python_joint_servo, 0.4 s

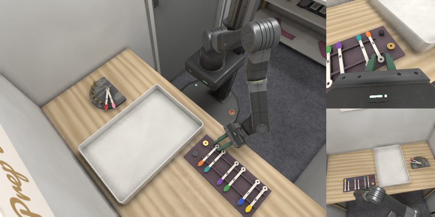R joints -60 53 81 114 -60 125, 449 375 852, 74 -30 -61, -38 -92 0, 28. Torso joints 441. Base. Camera 834 492 1864, -29 -39 -87, -73 68 -7
arm.servo_j([-1.046, 0.927, 1.421, 1.996, -1.046, 2.187])
arm.gripper.move(0.028)
torso.move(0.441)
base.move(0.000, 0.000, 0.000)

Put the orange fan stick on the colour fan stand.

arm.servo_j([-1.046, 0.927, 1.423, 1.996, -1.046, 2.187])
arm.gripper.move(0.000)
